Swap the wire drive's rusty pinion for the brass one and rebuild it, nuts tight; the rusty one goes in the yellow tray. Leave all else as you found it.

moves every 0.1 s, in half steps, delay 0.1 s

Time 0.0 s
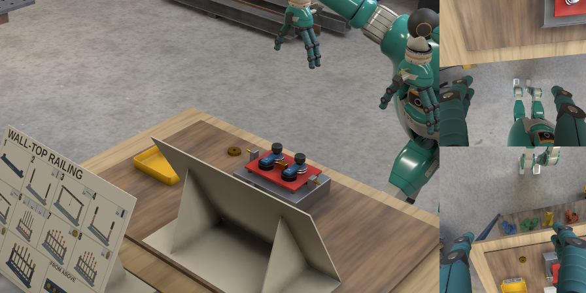C531 R555714729499600500565500424126t500425646i512574647m488574647e558674802 L615713639499600500435499576126t500575645i512426647m488426647e688671630

hold
B503500500
B513500500
B525500500
B537500500
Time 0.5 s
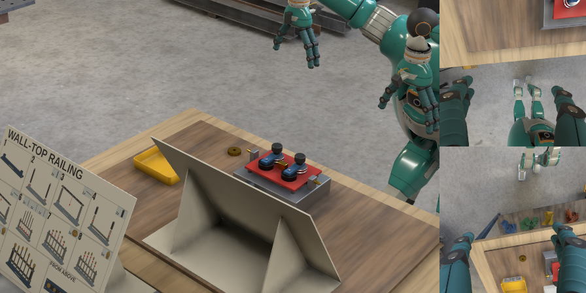C531 R553714727499600499565500424126t500425646i512574647m488574647e556674800 L613713638499600500435499576126t500575645i512426647m488426647e686671629

B547500500
B555500500
B561500500
B563500500
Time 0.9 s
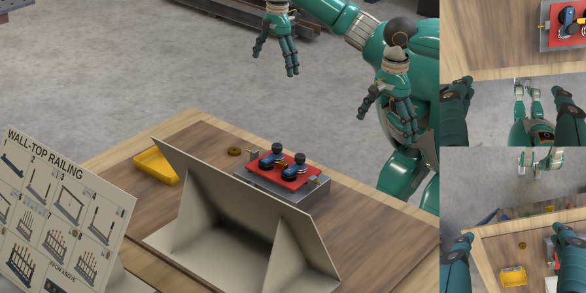C531 R536714713499600500565500424126t500425646i512574647m488574647e541674788 L596713623499600500435499576126t500575645i512426647m488426647e671671616

B562500501
B560500501
B555500500
B548500500
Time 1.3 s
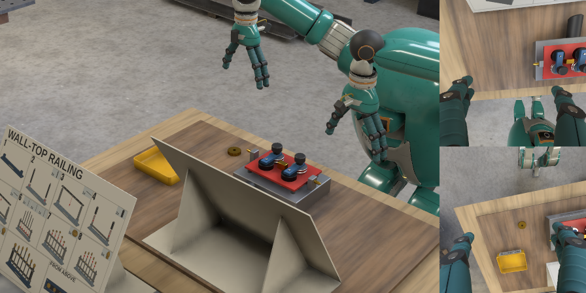C531 R515714694499600500565500424126t500425646i512574647m488574647e520674770 L575713605499600500435499576126t500575645i512426647m488426647e651671598

B538500500
B527500500
B514500500
hold
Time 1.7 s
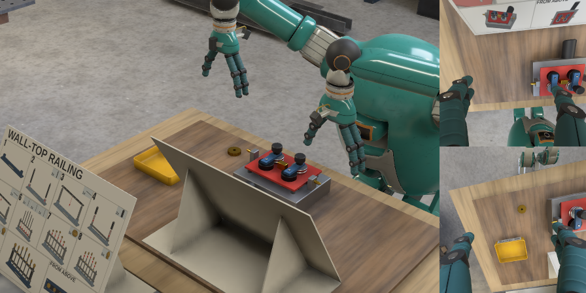C531 R503714684499600500565500424126t500425646i512574647m488574647e507674758 L563714595499600500435499576126t500575645i512426647m488426647e637671587

hold
hold
hold
hold
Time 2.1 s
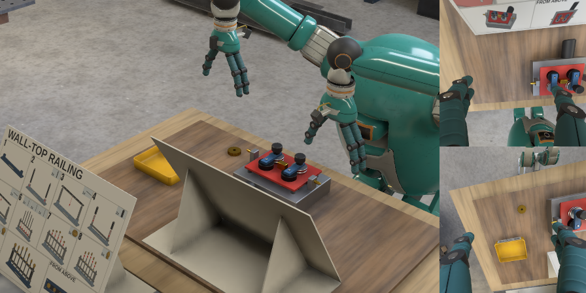C531 R503714685499600500565500424126t500425646i512574647m488574647e506674758 L563713596499600500435499576126t500575645i512426647m488426647e637671586

hold
hold
hold
hold
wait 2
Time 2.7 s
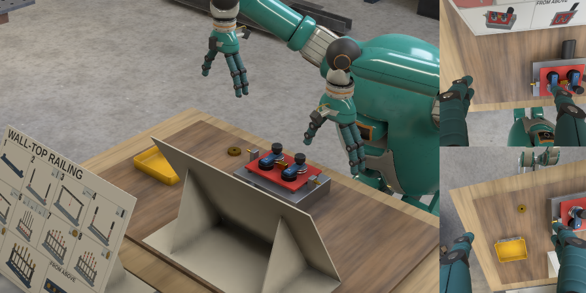C531 R503714685499600500565500424126t500425646i512574647m488574647e506674758 L563713595499600500435499576126t500575645i512426647m488426647e636671586

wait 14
R502510496500534500500t500503500i500497500m500497500 L497504512500508500500t500497500i500503500m500503500
R505518492500570500500t500512500i500489500m500489500 L492510527500518500500t500488500i500512500m500512500
R505522490502588500500i500488500m500488500 L484518547500536500500t500488500i500512500m500512500
R505520492502594500500t500510499i500489499m500489499 L478524562500556500500t500490500i500511500m500511500
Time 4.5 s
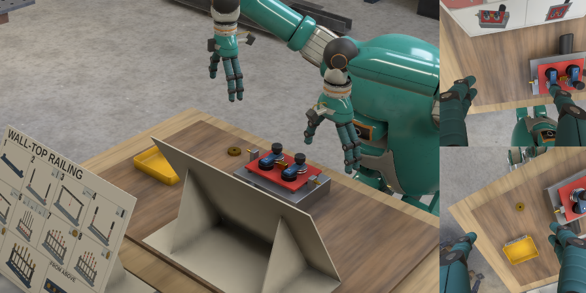C531 R504717683499600500535500406116t500433646i512566647m488566647e506675757 L562715599499600500443499582117t500568646i512434647m488434647e635671586

R505518492500598500500t500507499i500490499m500490499 L475528572500574500500t500493500i500511500m500511500
R505516492500600500500t500506500i500489500m500489500 L473530576500586500500t500494500i500511500m500511500e457508508
R505516494500600500500t500506500i500488500m500488500 L473530574502590500500t500494500i500511500m500511500e455506512
R505516494500600500500t500506500i500487498m500487498e494508495 L475530572502588500500t500494500i500511499m500511499e453510512
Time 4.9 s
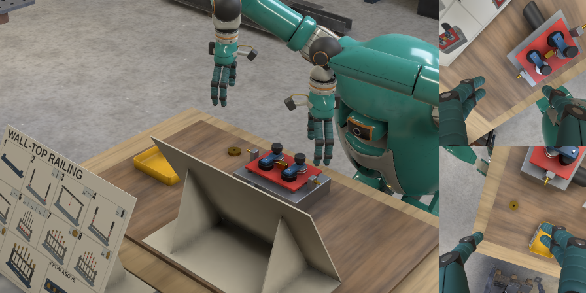C531 R505721682499600501462501407094t500442646i512553647m488553647e506674756 L556721616499600500498500600094t500558646i512447647m488447647e627673588

R505514492502598500500t500508500i500488494m500488494 L478534570502584500500t500493499i500511494m500511494e451516512
R503516494502598500500t500508500i500487487m500487487 L478538564502576500500t500492500i500512490m500512490e453518512
R505516494500600500500t500509499i500488486m500488486e498502498 L484540547500560500500t500491499i500513485m500513485
R507516493500600500500t500509495i500489490m500489490e494508495 L489540531500542500500t500491496i500511489m500511489
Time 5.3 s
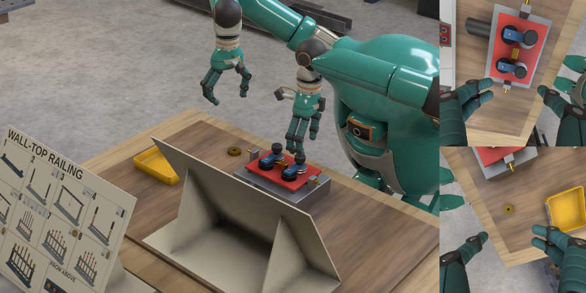C531 R506724680500600501409501458068t500451646i512536638m488536638e506674755 L551729630500600501556499583070t500549646i512463640m488463640e617676590

R505518492500600500500t500509492i500497496m500497496e497504494 L494534518502526500500t500491492i500505494m500505494
R505520490502598500500t500510488i500497499m500497499e500496496 L497524506502514500500t500491489i500503498m500503498
R505518492502586500500t500512488i500498500m500498500e499502494 L500512500500506500500t500488487i500503499m500503499
R505518492500568500500t500510492e494510495 Lt500490491
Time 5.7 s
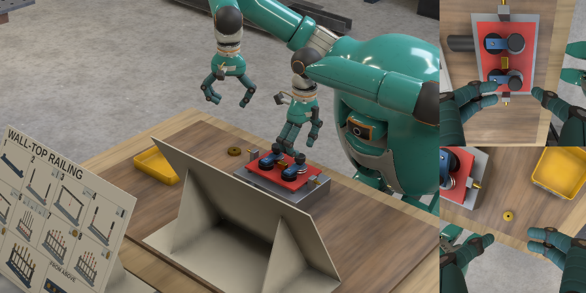C531 R507728678501600501405501531048t500464635i512529631m488529631e505675753 L550736634500600501570499571049t500537636i512471631m488471631e613679591

R502512496500540500500t500504501i500497499m500497499e494510497 L500500500t500495499
R500502500500514500500t500504503i500492497m500492497 Lt500496503i500508498m500508498
Rt500497500i500499500m500499500 Lt500503501i500501500m500501500
Rt500500497i500502501m500502501 Lt500500498i500499501m500499501
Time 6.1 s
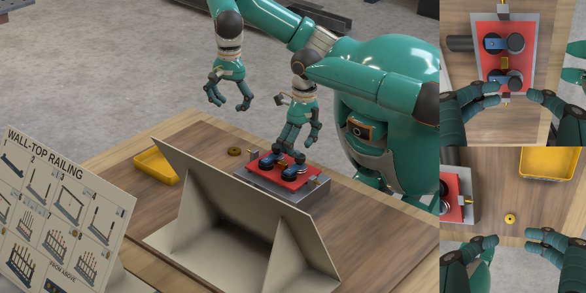C531 R507730678501600501416501554035t500471633i512523629m488523629e504676753 L550736634500600501570499571036t500529633i512476630m488476630e612679591

Rt500501497 L500502500500502500500t500499497
R500500500 L502510502500514500500
L504518504500528500500i500499500m500499500
L504528504500544500500
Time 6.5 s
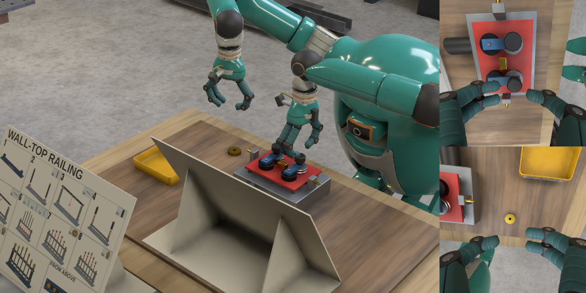C531 R507730678501600500415501553038t500472630i512527631m488527631e504676753 L551737634500600501575499566038t500528630i512474631m488474631e612680590

L502534502500556500500
L500528502500546500500
L500518502502526500500
L500510500500512500500
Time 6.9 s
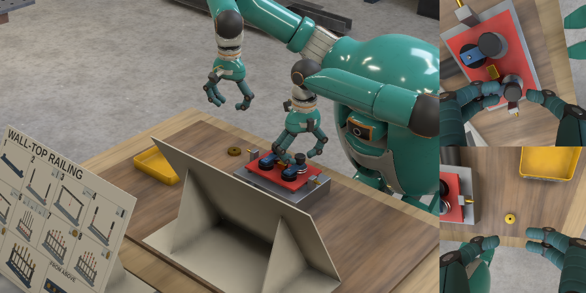C531 R507730678501600500415501553038t500472630i512527631m488527631e504676753 L551743635500600501593499537038t500528630i512473631m488473631e611685589

hold
L500500500500500500500
hold
Lt500496500i500504500m500504500
Lt500495500i500505500m500505500
Li500505500m500505500
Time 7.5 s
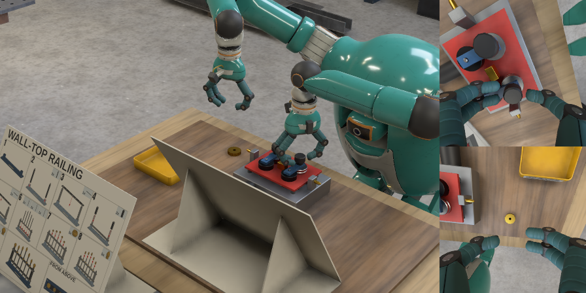C531 R507730678501600500415501553038t500472630i512527631m488527631e504676753 L551744634500600501594499534037t500527630i512474631m488474631e611686588

Lt500497500i500505500m500505500
Lt500498500i500505500m500505500
Lt500498500i500505500m500505500
Lt500497500i500505500m500505500
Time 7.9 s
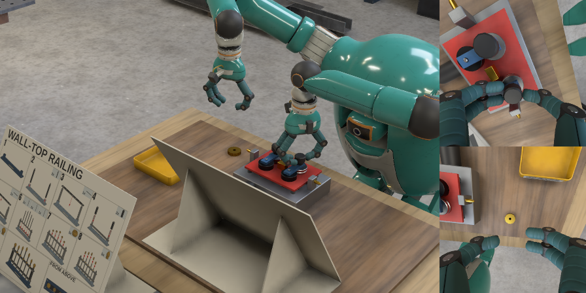C531 R507730678501600500415501553038t500472630i512527631m488527631e504676753 L551744634500600501594499534026t500523630i512480631m488480631e611686588

Lt500496500i500505500m500505500
Lt500501500i500500499m500505500
Lt500499499i500502499m500501499
Lt500495496i500505497m500504497
Lt500492496i500507497m500504497
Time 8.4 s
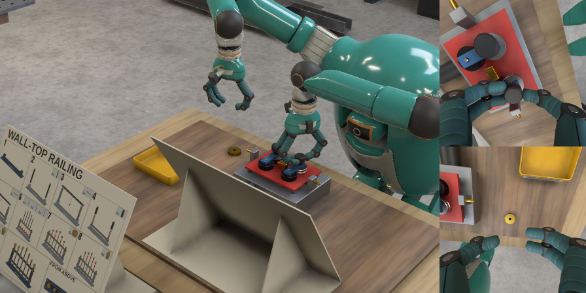C531 R507730678501600500415501553038t500472630i512527631m488527631e504676753 L551744634500600501594499534021t500522630i512483631m488485631e611686588

L502500500500496500500t500493497
L500500500500480500500m500506498
L500500500500458500500e504486504
L500498500500426500500i500506498
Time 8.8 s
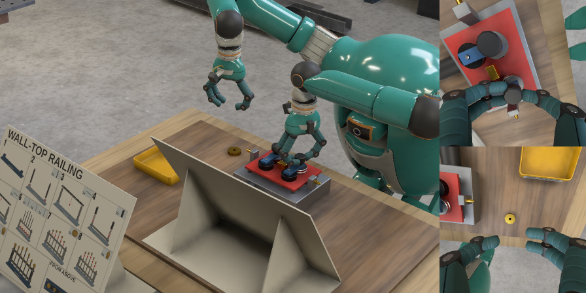C531 R507730678501600500415501553038t500472630i512527631m488527631e504676753 L551744634500600501590499544019t500520629i512484630m488485630e611686588

L500498500500398502500t500493497
L500500500500386502500e507476509
L500500502500384500500i500507497m500506497
R500500500 L500500502500384500500t500491496i500508497m500507497
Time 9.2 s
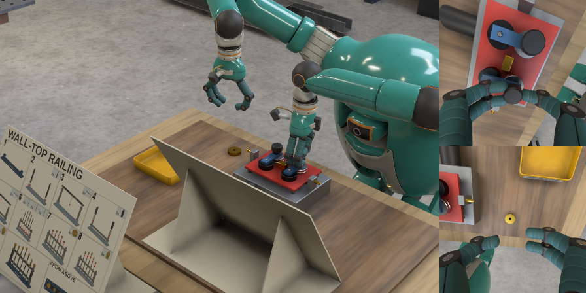C531 R507730678501600501415501553038t500472630i512527631m488527631e504676753 L551744634499600501534499594018t500520629i512484631m488485631e612681590

L500500500500382500500i500509496m500508496e505474512
L500500500498382500500
L500500502498382500500i500508496e505470516
L500500502500382500500
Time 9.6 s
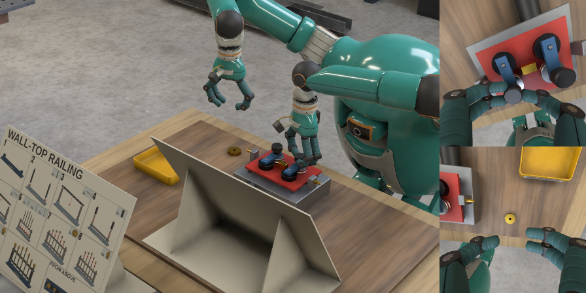C531 R507730678501600500415501553038t500472630i512527631m488527631e504676753 L551744634499600500449500586018t500520629i512484631m488485630e613676592

L500500500500382500500
L500500500500384500500e504470520
L500500500498384500500
L500500502498384500500
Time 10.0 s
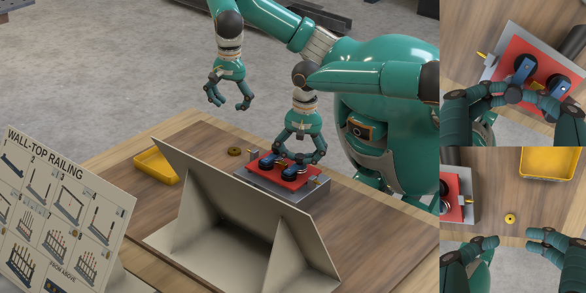C531 R507730678501600501415501553038t500472630i512527631m488527631e504676753 L551744634499600500401500514018t500520629i512484631m488486630e614670596

L500500502500382500500e502470524
L500500502500382500500
L502500502498382500500
L502500502498386500500
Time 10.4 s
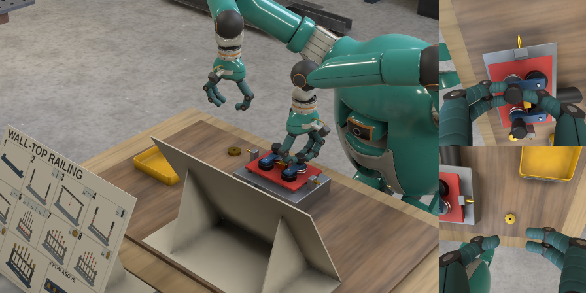C531 R507730678501600500415501553038t500472630i512527631m488527631e504676753 L551744634500600499427500432018t500520629i512485630m488486630e615664601

L502500502500388500500e501486514
L502500502500390500500e500500500
L502500502500388500500
L502500502500386500500
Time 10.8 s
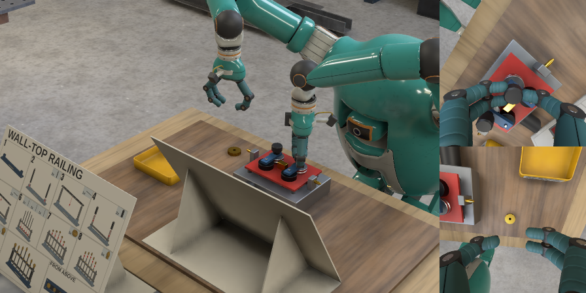C531 R507730678501600501415501553038t500472630i512527631m488527631e504676753 L551744634500600500504500400018t500520629i512485630m488486630e615661604

L504500504498388498500
L504500504500424498500
L504500504500470500500
hold
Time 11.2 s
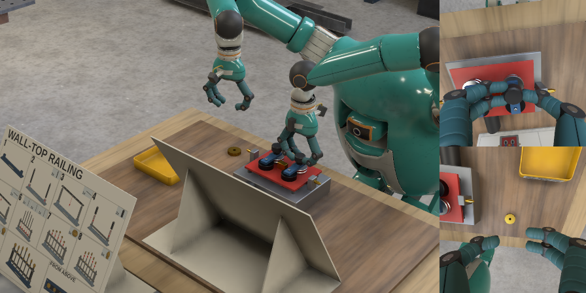C531 R507730678501600501415501553038t500472630i512527631m488527631e504676753 L551744634501600500565500424018t500520629i512485630m488486630e615656609

hold
L500500502500500500500
hold
hold
L502500502
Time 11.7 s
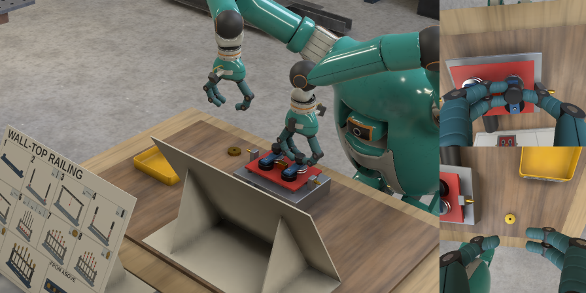C531 R507730678501600500415501553038t500472630i512527631m488527631e504676753 L551744634501600500566500425018t500520629i512485630m488486630e615656609

L500500500500500500500
hold
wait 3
L502500502500506500500t500495497i500504498m500504498
L504500504500514500500t500499500i500501500m500501500e499510488
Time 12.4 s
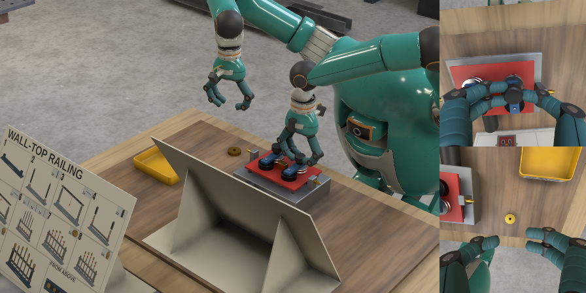C531 R507730678501600500415501553038t500472630i512527631m488527631e504676753 L551744634501600500566500425018t500520629i512485630m488486630e615656609

L504500504500524500500t500501500i500499500m500499500e498520476
L504500502500538500500t500502500i500497500m500497500e497532466
L502502502500568500500t500503500i500496500m500496500e495554449
L500500500500600500500t500503500i500496500
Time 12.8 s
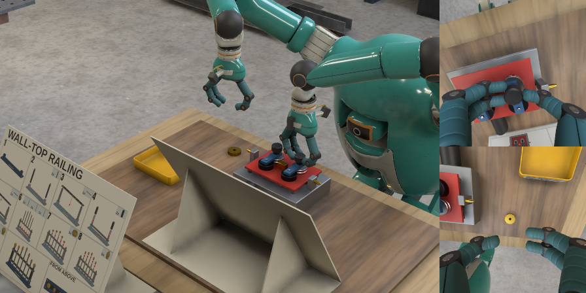C531 R507730678501600500415501553038t500472630i512527631m488527631e504676753 L551744634501600500546499411022t500523630i512483631m488484631e615660604

L500500496500612500500t500503500m500497500
L500500498500614500500i500498500
L500500500500614500500t500499500i500498500m500497500
L500500498500616500500t500498500
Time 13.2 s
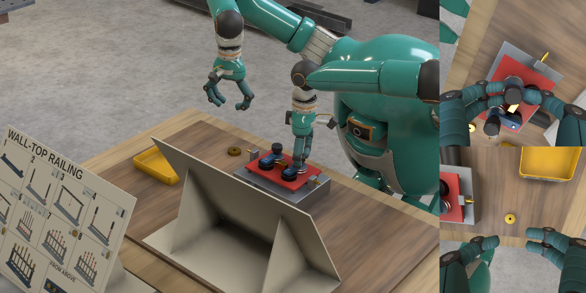C531 R507730678501600500415501553038t500472630i512527631m488527631e504676753 L551744634500600499464499407029t500526630i512480631m488480631e614670596

L500500498500616498500t500497500
L498500500500616498500e495522488
L498500500500614500500
L500500500500614500500
